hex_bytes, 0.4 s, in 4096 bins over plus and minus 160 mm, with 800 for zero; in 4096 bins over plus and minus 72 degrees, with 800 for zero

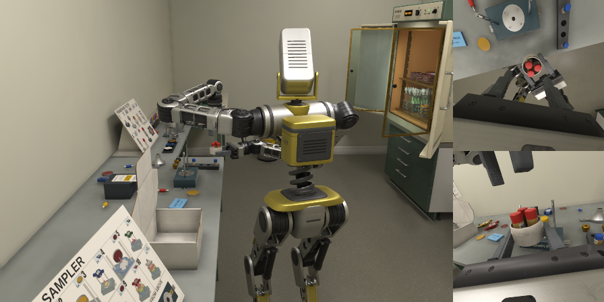R -57 549 1733, -94 0 -35, -35 0 94, 57. L -57 448 1723, 0 100 0, 48 0 88, 66. Base. Camera 687, 0 30 95, 100 1 0

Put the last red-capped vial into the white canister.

7F79787E1800800800930C295457EE7F97FC57936E800800800
